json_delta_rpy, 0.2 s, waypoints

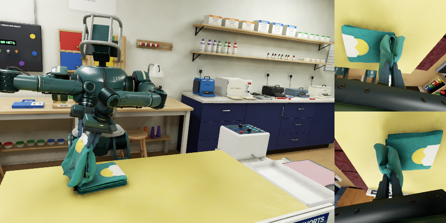R 355 -121 1000, 44 -14 -89, -18 95 -24, 8. L 485 -94 1002, -23 -27 -94, 16 -96 24, 7. Base. Camera 1392 -171 1368, -90 38 -23, 37 93 8

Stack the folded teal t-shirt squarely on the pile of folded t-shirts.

{"right": {"position": {"x": -1.8, "y": 12.5, "z": -13.0}, "rotation": {"roll": -1.1, "pitch": 0.1, "yaw": -0.5}, "grip": 0.06}, "left": {"position": {"x": -1.5, "y": 11.5, "z": -13.1}, "rotation": {"roll": -1.1, "pitch": 0.1, "yaw": 0.0}}, "base": {"forward": 0.0, "left": 0.2, "turn_left": 0.0}}
